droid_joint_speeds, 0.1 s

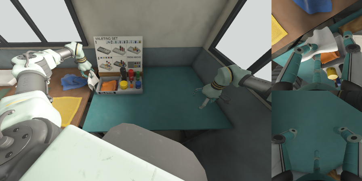R joints 90 36 -106 76 -112 89 86, 582 -258 131, 0 0 -100, -30 95 0, 100, tips 0 -58 147, 51 29 147, -50 29 147. L joints 86 65 -99 56 -112 94 -13, 492 608 138, 0 0 -100, 92 40 0, 52, tips 0 85 146, 8 -1 145, -9 -1 145. Torso joints 443. Base. Head 22 50. Camera 98 31 654, 59 24 -77, 38 -93 0

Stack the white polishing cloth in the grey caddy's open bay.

[0.00, 0.00, 0.00, 0.01, 0.00, 0.00, 0.00, 0.29, 0.000, 0.000, 0.000, 0.000, 0.000, 0.000, 0.000, 0.000, 0.000, -0.02, -0.08, 0.02, 0.13, -0.03, -0.02, 0.22, 0.74, 0.000, 0.000, 0.000, 0.000, 0.000, 0.000, 0.000, 0.000, 0.000, 0.000, 0.000, 0.000, 0.00, 0.00, 0.00]
